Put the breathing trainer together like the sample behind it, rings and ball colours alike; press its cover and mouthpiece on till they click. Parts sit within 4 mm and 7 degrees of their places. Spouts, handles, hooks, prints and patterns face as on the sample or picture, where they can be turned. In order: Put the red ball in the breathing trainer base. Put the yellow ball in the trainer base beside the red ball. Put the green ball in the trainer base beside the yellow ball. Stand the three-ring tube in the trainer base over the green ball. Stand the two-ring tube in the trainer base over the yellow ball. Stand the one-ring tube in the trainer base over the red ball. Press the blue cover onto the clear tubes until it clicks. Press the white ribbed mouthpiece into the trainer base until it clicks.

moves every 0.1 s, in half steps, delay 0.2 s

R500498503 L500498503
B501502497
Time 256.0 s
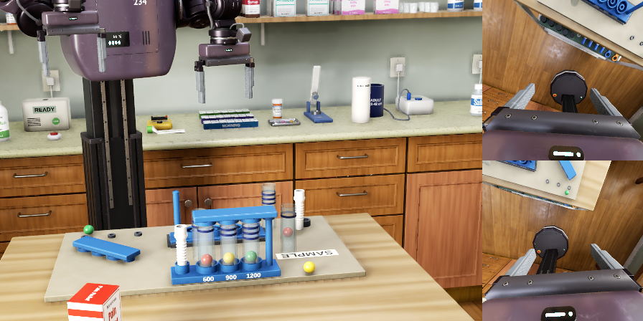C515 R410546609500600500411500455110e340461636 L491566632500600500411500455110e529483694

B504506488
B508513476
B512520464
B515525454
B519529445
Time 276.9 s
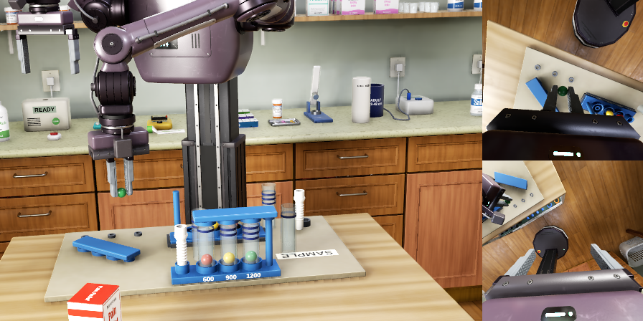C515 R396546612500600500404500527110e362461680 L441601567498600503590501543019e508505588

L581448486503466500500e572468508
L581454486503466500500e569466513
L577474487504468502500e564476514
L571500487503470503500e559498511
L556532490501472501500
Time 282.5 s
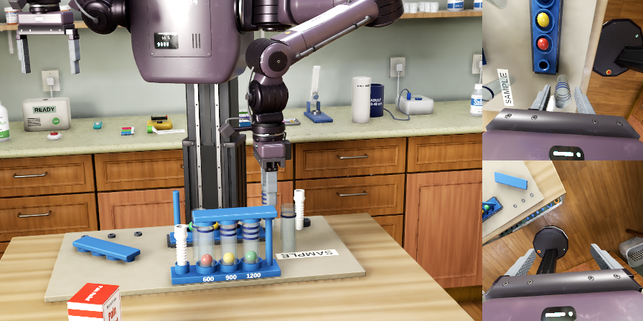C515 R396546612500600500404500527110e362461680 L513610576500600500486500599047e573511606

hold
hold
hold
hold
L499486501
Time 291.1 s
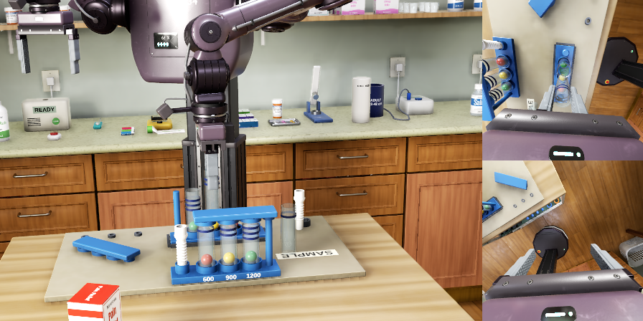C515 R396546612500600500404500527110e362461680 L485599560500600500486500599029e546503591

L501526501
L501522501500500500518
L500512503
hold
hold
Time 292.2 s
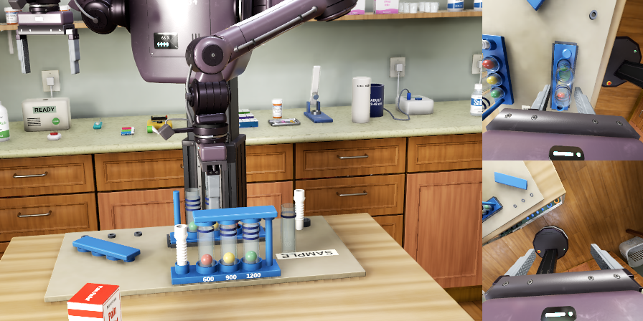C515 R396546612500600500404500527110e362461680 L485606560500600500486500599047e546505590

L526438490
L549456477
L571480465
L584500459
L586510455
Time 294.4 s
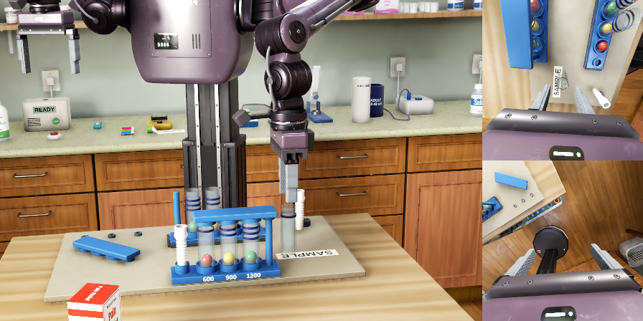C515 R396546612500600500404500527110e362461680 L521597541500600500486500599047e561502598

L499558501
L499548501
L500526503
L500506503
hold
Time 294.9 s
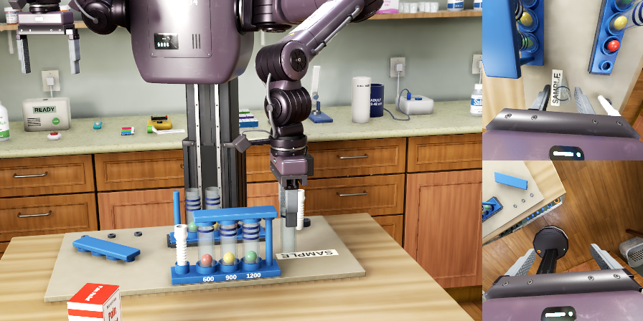C515 R396546612500600500404500527110e362461680 L520610541500600500486500599047e559508596

L498498504500502500479
L500498503
hold
hold
hold
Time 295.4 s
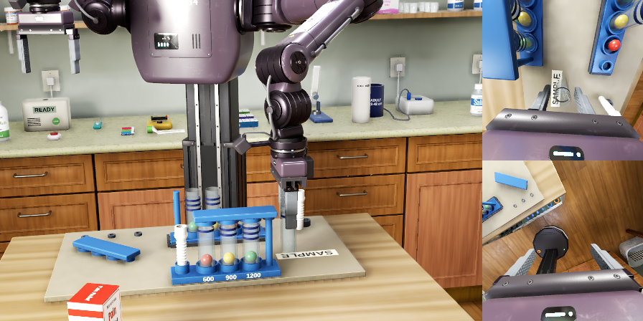C515 R396546612500600500404500527110e362461680 L520610541500600500487500599036e559508596

hold
L500494503
L498478504e497486500
L491458508e500478503
L473446521e501476504
L456446537e501480504
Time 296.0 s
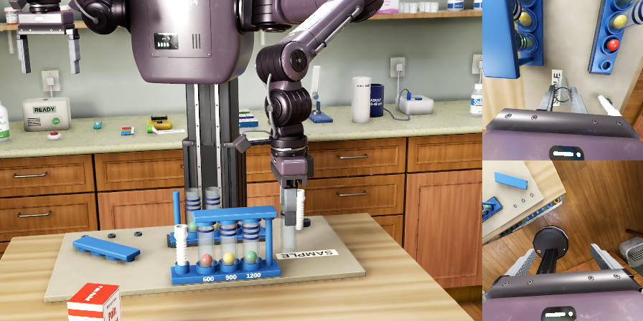C515 R396546612500600500404500527110e362461680 L520607541500600500487500599029e560505597

L440456549e494482500
L432472556e486488494
L426482559e479492489
L428490557e474496486
L442502547
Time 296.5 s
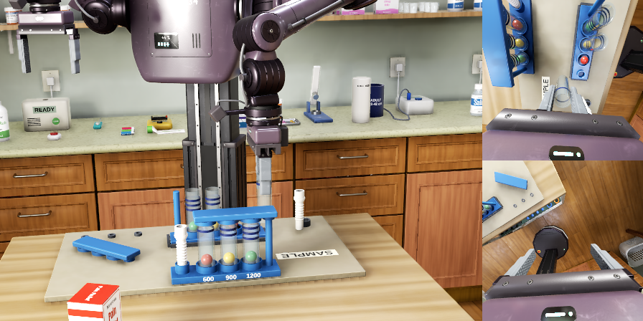C515 R396546612500600500404500527110e362461680 L506596553500600500487500599029e559501597

L462510532
L481506517
hold
hold
hold
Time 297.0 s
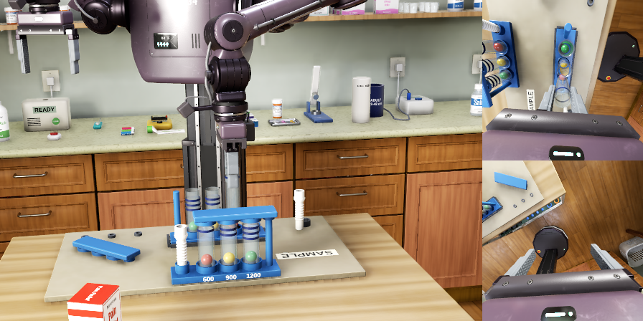C515 R396546612500600500404500527110e362461680 L494597562500600500487500599029e555501595

hold
hold
L501514501
L501530501499500501500
L501534501
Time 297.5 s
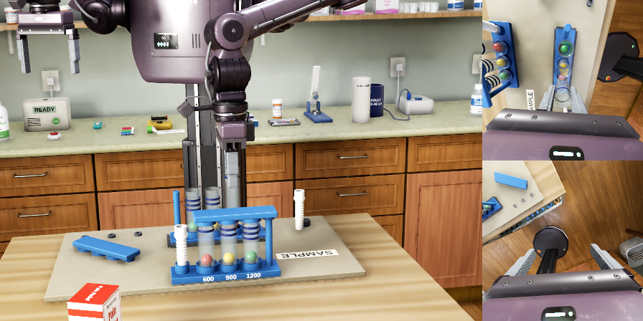C515 R396546612500600500404500527110e362461680 L494598562500600500487500599029e555502595

L501530501
L500526503
L500522503500498500518
L501512501
hold
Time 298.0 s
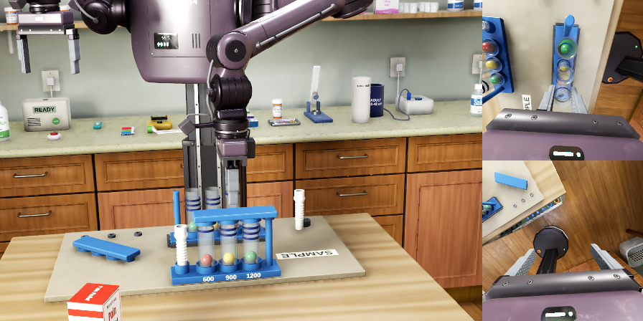C515 R396546612500600500404500527110e362461680 L494606562499600500487500599029e554506594

hold
hold
L500498503
L500494503
L500476503
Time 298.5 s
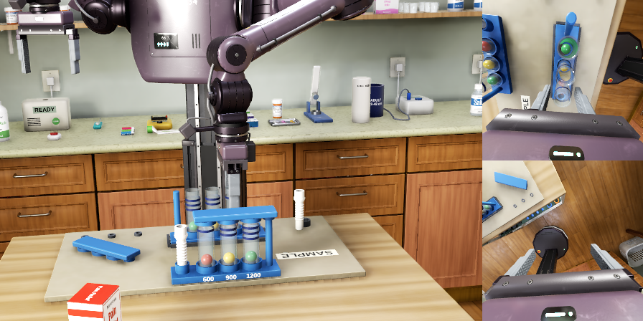C515 R396546612500600500404500527110e362461680 L494607561499600500486500599047e554506594

L499454501500502500512e497476503
L485444498500504500500
L466448496500506500500
L437464487500516500500
L413478479499526499500
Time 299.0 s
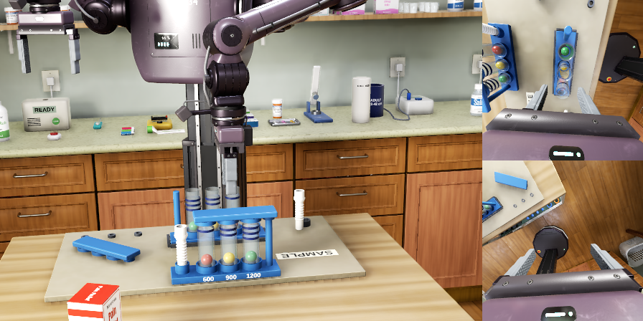C515 R396546612500600500404500527110e362461680 L491596561499600500489500599059e553501594

L403492477499528499500
L401498477500530500500e396496478
L402500478500532500500e392498485
L405500478499530501500e393504492
L405504478499530501500
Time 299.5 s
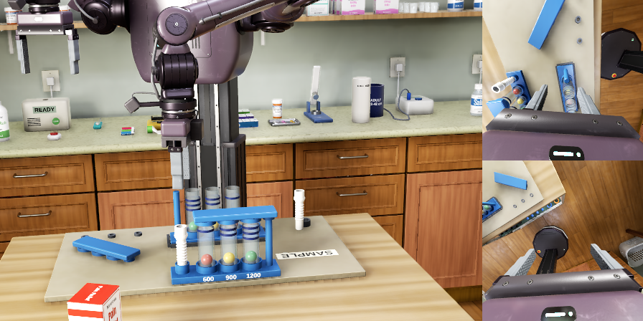C515 R396546612500600500404500527110e362461680 L465594554500600500517500599059e527499588

L406508477499530501500
L410520479499530501500
L419536482500528500500
L437552484500526500500
L457564488499524501500
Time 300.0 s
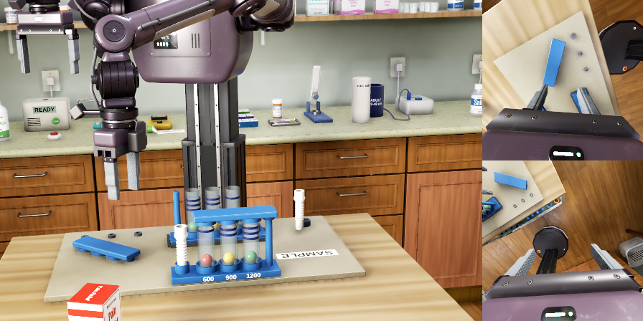C515 R396546612500600500404500527110e362461680 L439599548500600501544499590059e496505591

L478562493496516501500
L493552498497508500500
L503528500
L504508504
L506500503499500501500
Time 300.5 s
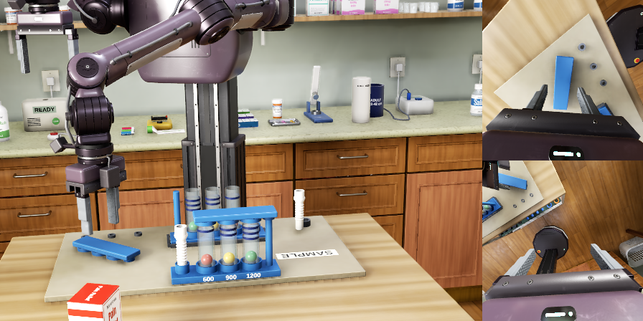C515 R396546612500600500404500527110e362461680 L432613546500600500556500583059e483517596

hold
hold
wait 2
L507498505
L510498505
L510498505
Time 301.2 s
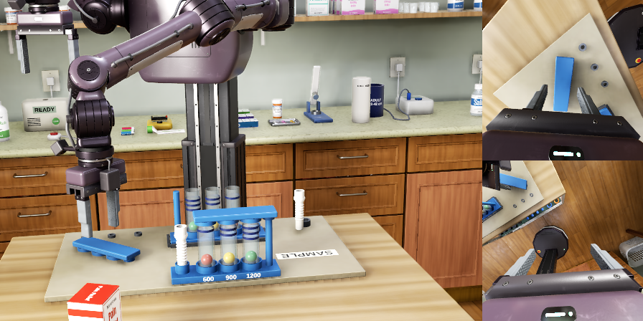C515 R396546612500600500404500527110e362461680 L432614546500600500556501583059e484517596

hold
hold
L504520502
L504542502
L501546504
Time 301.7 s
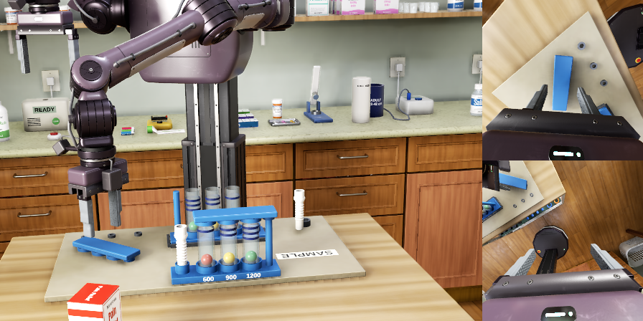C515 R396546612500600500404500527110e362461680 L433614546500600499555501583059e485517595

L503536503500498500468
L504520504
L504504504
hold
hold
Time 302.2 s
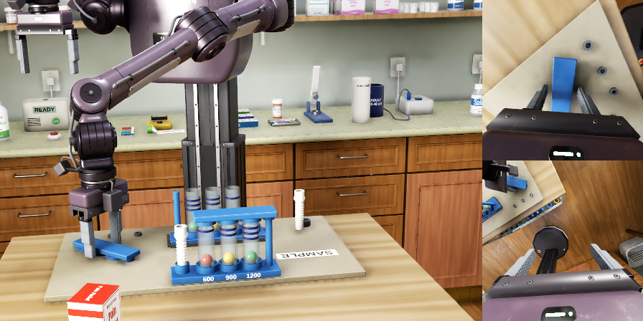C515 R396546612500600500404500527110e362461680 L432624546500600500555500584051e481525598

hold
L506494503500502500500
L507472505500508500500
L507446505500516500500
L513436505500534500500
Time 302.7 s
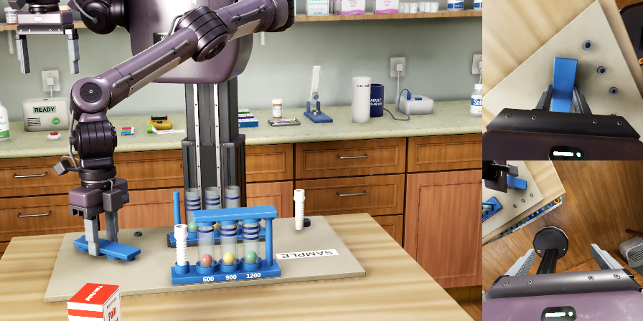C515 R396546612500600500404500527110e362461680 L432621546500600500557500582038e482523597

L517438509501550501500e526460484
Re502500493 L521442508501558501500e528460486
L526450508501558499500
L531454513501558499500
L535454512500558500500
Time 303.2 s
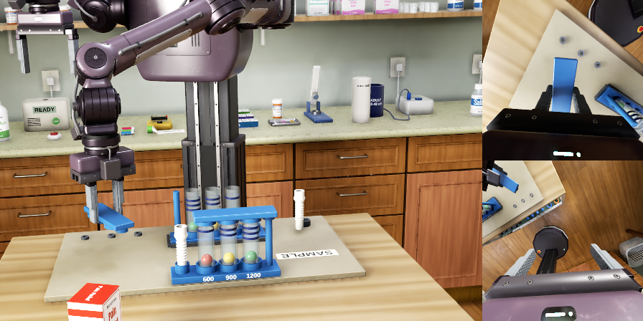C515 R396546612500600500404500527110e362460679 L436607547500600500585500553038e490512593

L543464515500558500500
L547468514500558500500e547468492
L550472514500558500500e548472494
L552478515500558500500e545472497
L552482515500558500500e545480497
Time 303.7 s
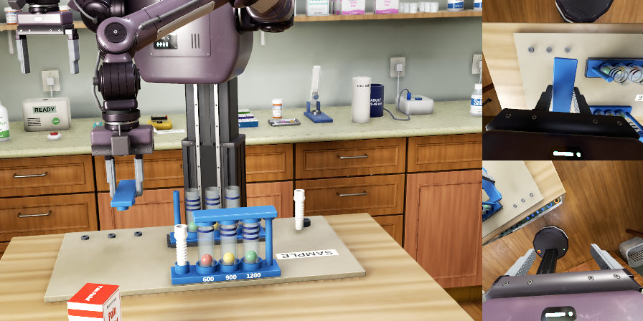C515 R396546612500600500404500527110e362461680 L447596550500600500600500494038e505496590

L553486517500558500500e547484498
L553488517500560500500e548488500
L553488517501560499500e547490501
L553488517501558499500e544488504
L553490517500558500500e548494502
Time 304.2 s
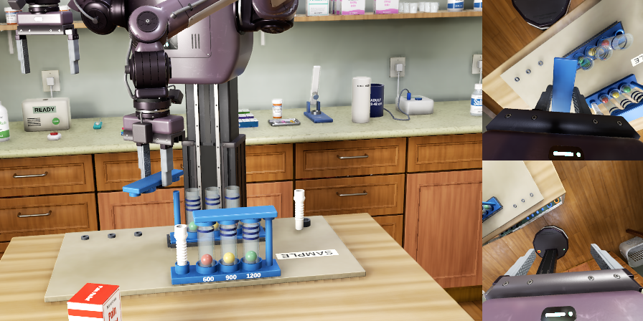C515 R396546612500600500404500527110e362461680 L461592554500600500581500441038e520491590

L554492515500558500500e549498504
L554492515500558500500e551502505
L556496517500558500500e549504507
L554502518500556500500e549512507
L549514515501544499500e541518503
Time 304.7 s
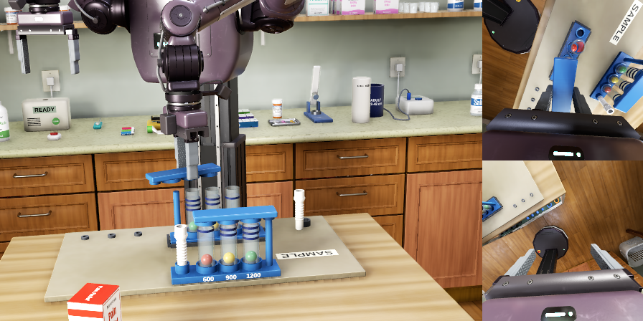C515 R396546612500600500404500527110e362461680 L476590558500600500537500407038e536489592

L539524513501528499500e525514501
L522518507500514500500
L507506505
L500500503
hold
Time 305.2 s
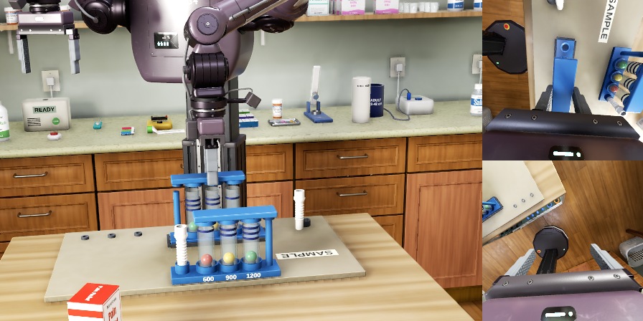C515 R396546612500600500404500527110e362461680 L485594560500600500513500401038e543492593

hold
hold
L499498501
L497498500
hold
hold
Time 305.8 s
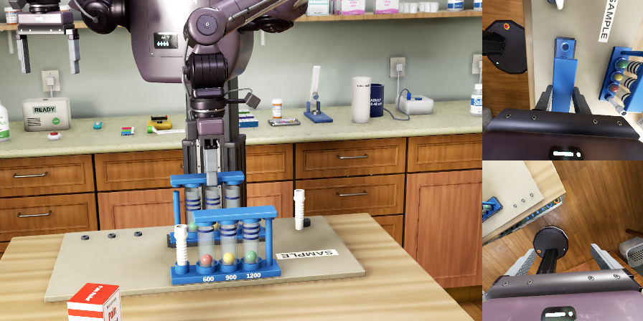C515 R396546612500600500404500527110e362461680 L484594560500600500514500401038e543492592

hold
L501508504
L501520504e499522493
L500522503e500530492
L501518501
L501518501
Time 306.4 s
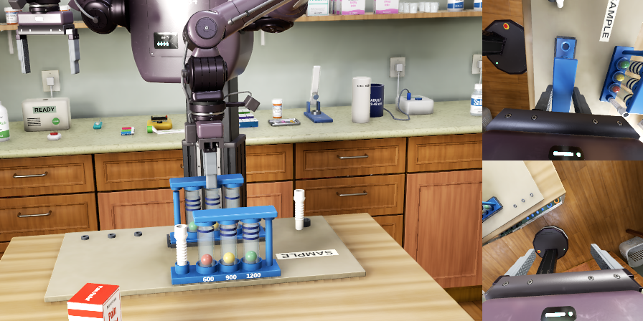C515 R396546612500600500404500527110e362461680 L484597560500600500514500401038e543494592

L503520503
L503528503
L504532502
L503534503
hold
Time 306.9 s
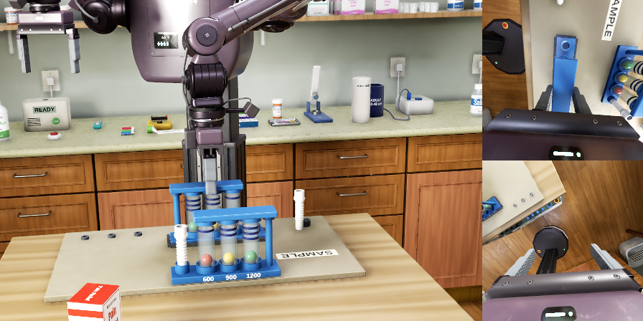C515 R396546613500600500404500527110e362461679 L484599560500600500514500401038e543497591

hold
hold
L504516504
L504502504500500500521
L504500504
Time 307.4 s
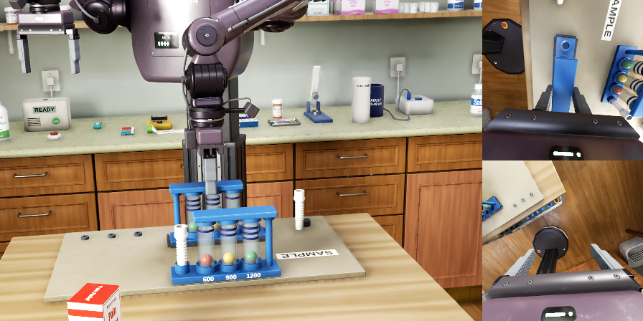C515 R396546613500600500404500527110e362461679 L484599560500600500514500401038e542497591

hold
L504500504500500500500
hold
hold
L500494503
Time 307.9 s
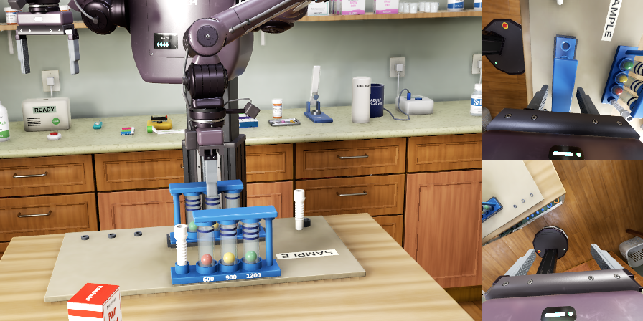C515 R396546612500600500404500527110e362461680 L484599560500600500514500401059e544497591

L501474501
L506454503500500500480
L525452510
L550462517
L575486524
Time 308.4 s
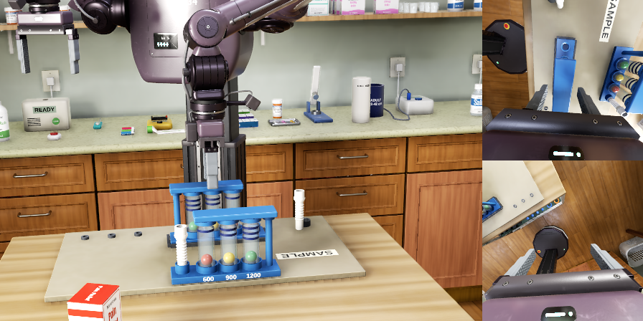C515 R396546612500600500404500527110e362461680 L484594560500600500514500401059e545494592

L592508527
L598522527
L596528526
L595532527
L591532529
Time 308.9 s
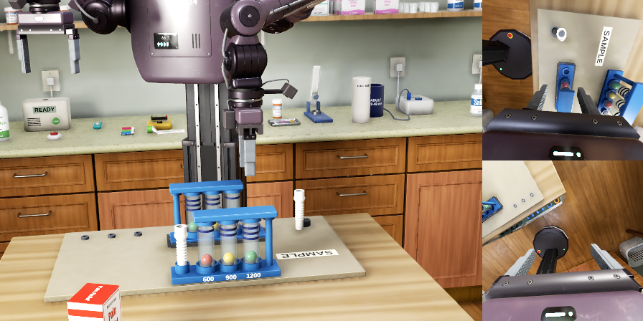C515 R396546612500600500404500527110e362461680 L505592566500600500514500401059e564495602

L577526525
L557518518
L529510511
hold
hold
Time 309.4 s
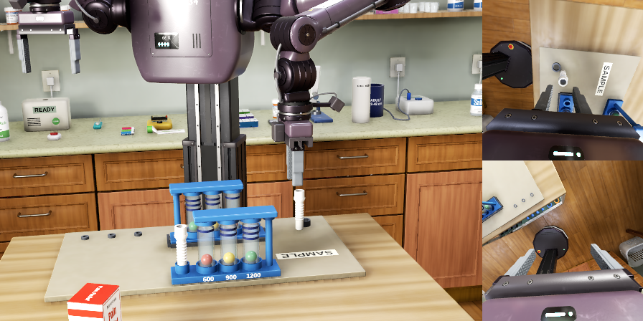C515 R396546612500600500404500527110e362461679 L528600572500600500514500401039e581504616

hold
hold
hold
L501512501
L500526500e499516493
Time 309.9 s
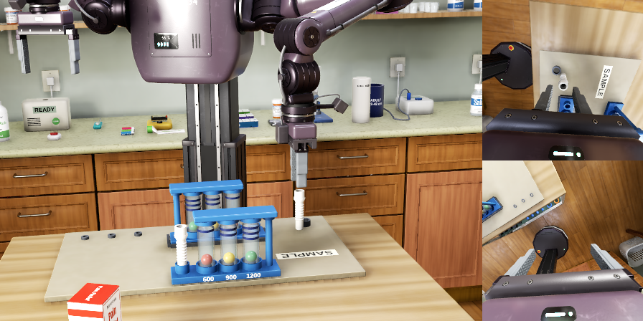C515 R396546612500600500404500527110e362461679 L528600572500600500514500401039e581504616

L500530500e498522491
L501526501
L501514501
hold
hold
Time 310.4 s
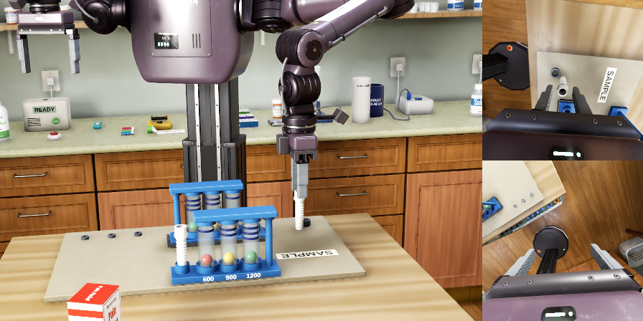C515 R396546612500600500404500527110e362461679 L529607572500600501514501401039e581507615

L497498503499500501461
L499498501
hold
hold
hold
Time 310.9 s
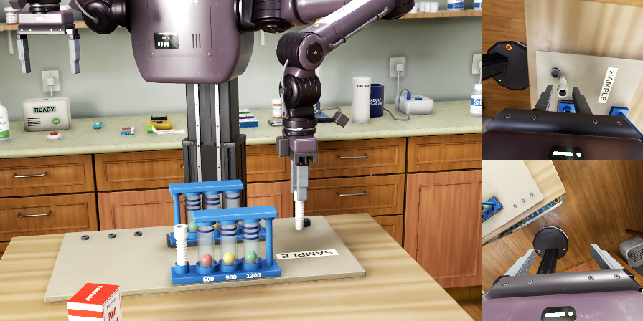C515 R396546612500600500404500527110e362461679 L529607572499600500514500401028e581508615

hold
L500494503
L498476504
L493456501
L468450491
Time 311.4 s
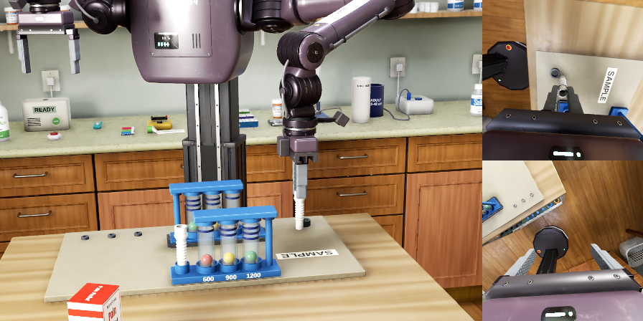C515 R396546612500600500404500527110e362461679 L529606572499600500514500401018e581507616

L442456480
L419472471
L411488467
L425504474
L448512485
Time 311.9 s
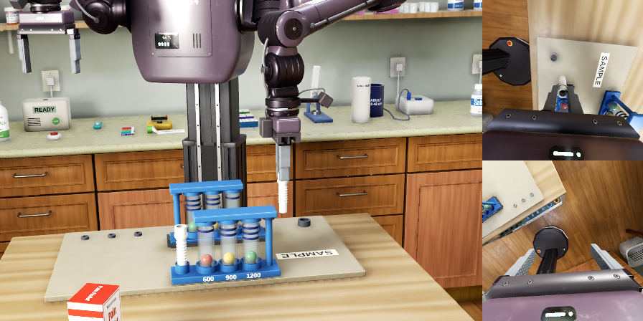C515 R396546612500600500404500527110e362461679 L515596567500600500514500401018e570502605

L475508493
hold
hold
hold
L501510501
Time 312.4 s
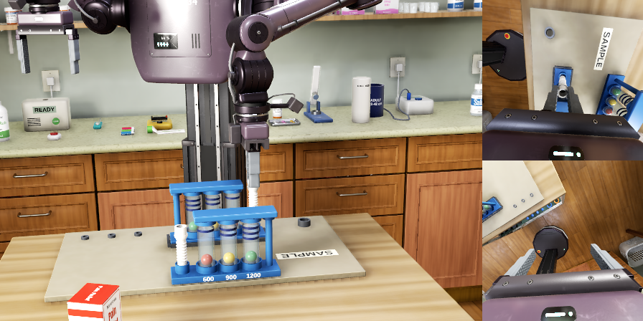C515 R396546612500600500404500527110e362461680 L505597563499600500514500401018e564502600

L500522503
L500524503
L501522501499500499500e486502491
L503524503
L503526503
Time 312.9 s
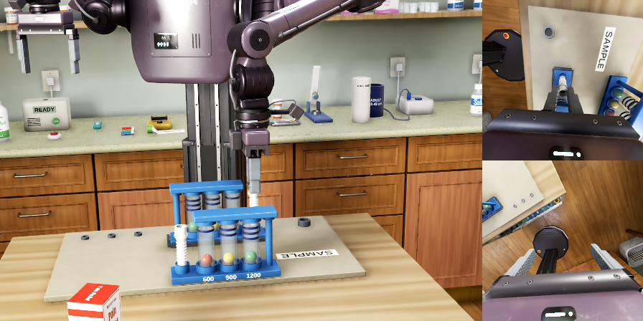C515 R396546612500600500404500527110e362461680 L505601563500600500514500401018e563503599

L503532503
L503538503
L504534502
hold
hold
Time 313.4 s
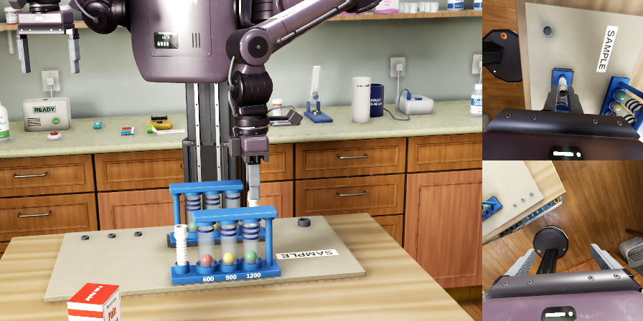C515 R396546613500600500404500527110e362461679 L505604563500600499514499401018e562504598

L506516503
L506504503501500499520
L504502504
L504500504500500500500
hold
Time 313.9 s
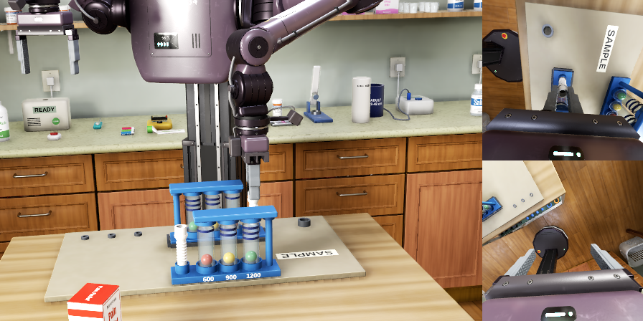C515 R396546612500600500404500527110e362461679 L505604563500600500513500401018e562504599

hold
hold
hold
hold
L499496501
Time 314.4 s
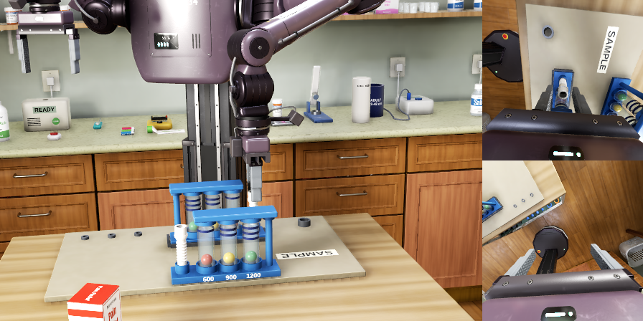C515 R396546612500600500404500527110e362461680 L505604563500600500513500401038e562504599

L499484501
L500466503500500500540
L502448511500500500540
L507434523500500500540
L512430540500500500540
L514434557500500500540e530470533
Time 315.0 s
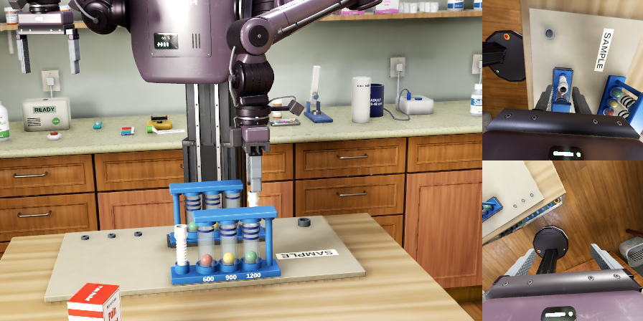C515 R396546612500600500404500527110e362461680 L506595564500600500513500401038e566500602

L518440567500500500540e533468540
L519448572501500499540e536480540
L515462562501500499535e525488531
L512474546e516486523
L507486526e505490512
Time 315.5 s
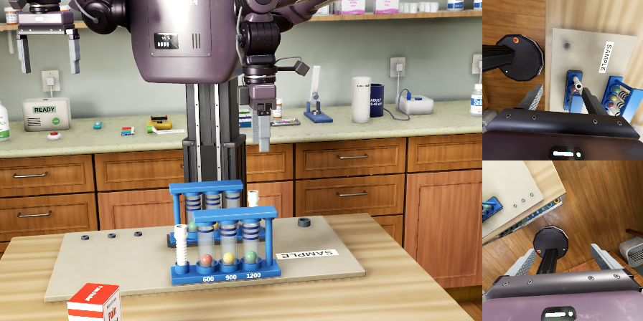C515 R396546612500600500404500527110e362461680 L510579580500600499513499401079e576494613

hold
hold
hold
hold
hold
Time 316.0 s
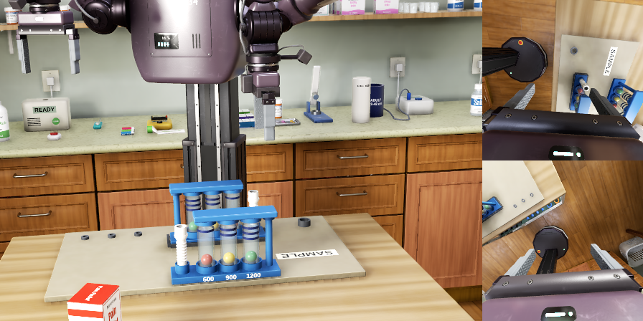C515 R396546612500600500404500527110e362461679 L511577585500600500513500401110e577493615

hold
hold
hold
hold
hold
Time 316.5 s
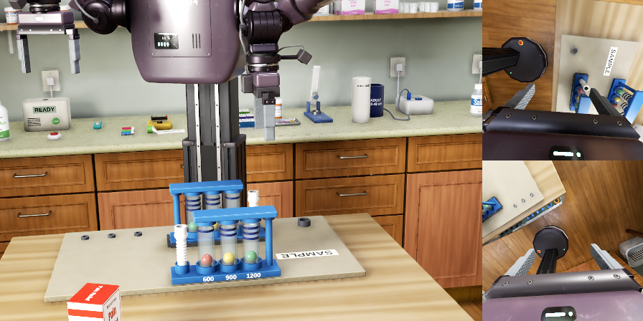C515 R396546612500600500404500527110e362461679 L512577585500600500513500401110e577493615

hold
hold
hold
hold
hold
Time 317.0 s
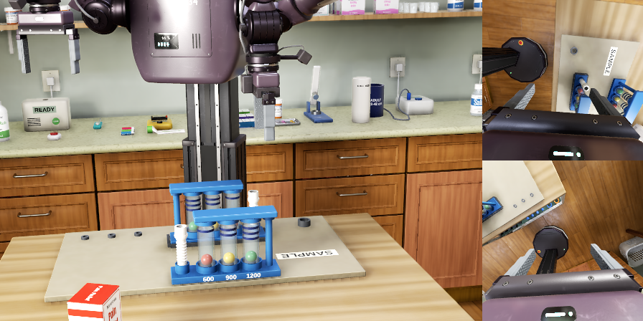C515 R396546612500600500404500527110e362461679 L511577585500600500513500401110e577493615

done
